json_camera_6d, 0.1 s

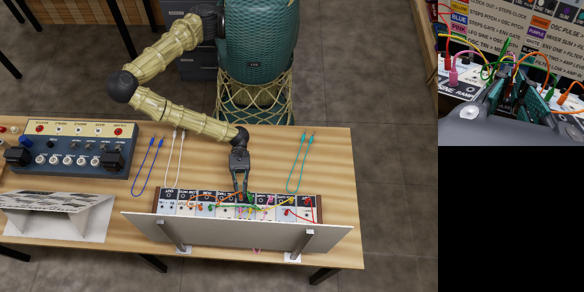R 80 170 1287, 1 89 -45, -100 4 6, 12. Base. Camera 2160, -7 -46 -88
{"arm": {"position": [0.080, 0.170, 1.287], "rotation": [-0.075, -0.445, -0.892, -0.997, 0.042, 0.063], "gripper": 0.012}, "base": [0.000, 0.000, 0.000]}

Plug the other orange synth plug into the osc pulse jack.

{"arm": {"position": [0.080, 0.173, 1.293], "rotation": [-0.073, -0.441, -0.895, -0.997, 0.041, 0.062], "gripper": 0.000}, "base": [0.000, 0.000, 0.000]}
